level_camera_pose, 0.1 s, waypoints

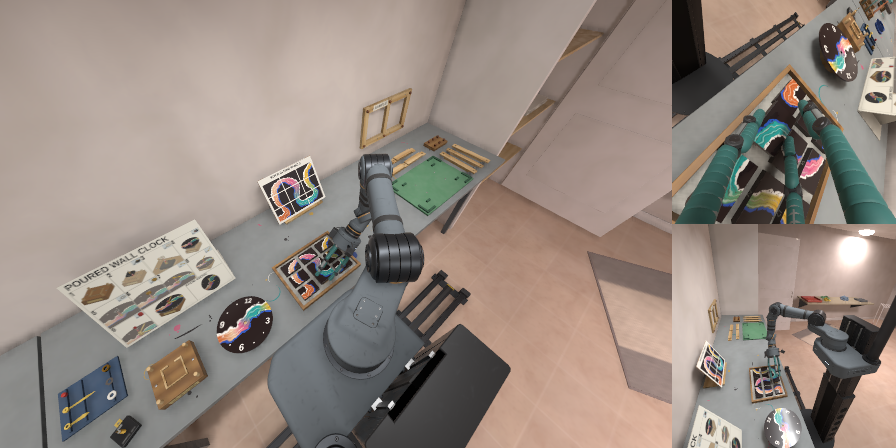R -50 880 447, -55 69 -47, -53 -72 -44, 60. Base. Head -41 52. Camera 949, 0 78 62, 100 0 0
R488720362445569453447428456060 B500500500 E500500

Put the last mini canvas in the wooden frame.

R489724362445569453447428456057 E501500
